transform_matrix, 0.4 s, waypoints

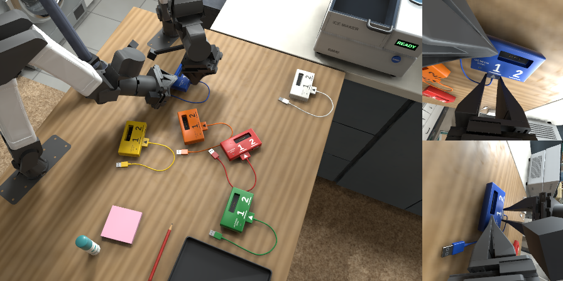R 196 125 909, 47 70 -53, 34 41 85, 0. L 250 157 907, 32 7 -95, -30 95 -3, 25. Camera 622 -347 1680, -25 41 -88, 84 55 2
right matrix: -0.812 0.343 0.473 0.196 0.582 0.408 0.703 0.125 0.048 0.846 -0.531 0.909; gripper: 0.000
left matrix: -0.901 -0.298 0.315 0.250 -0.292 0.954 0.067 0.157 -0.321 -0.032 -0.947 0.907; gripper: 0.025

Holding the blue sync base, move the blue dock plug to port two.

right matrix: -0.811 0.345 0.473 0.196 0.583 0.415 0.699 0.123 0.045 0.842 -0.537 0.910
left matrix: -0.911 -0.276 0.307 0.252 -0.274 0.960 0.051 0.157 -0.309 -0.037 -0.950 0.908; gripper: 0.020
